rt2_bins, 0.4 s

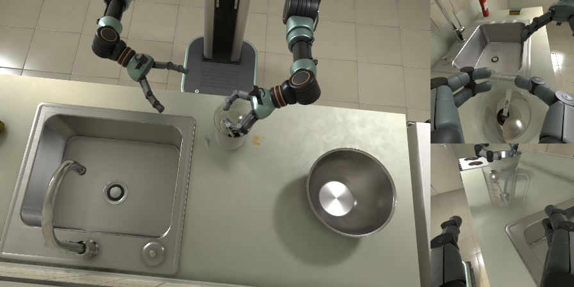R 548 -142 301, 38 86 -34, 92 -40 0, 126, tips 0 -75 145, 12 74 146, -12 73 147. L 644 27 352, 25 -85 -47, -97 -18 -19, 32, tips 0 26 130, 12 -23 131, -12 -23 131. Camera 1047 2 1284, -32 1 -95, -9 100 4

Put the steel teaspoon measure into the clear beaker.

0 128 128 128 128 128 128 0 128 128 128 128 128 128 128 128 128 107 165 166 129 149 168 61 128 148 139 128 110 138 128 110 138
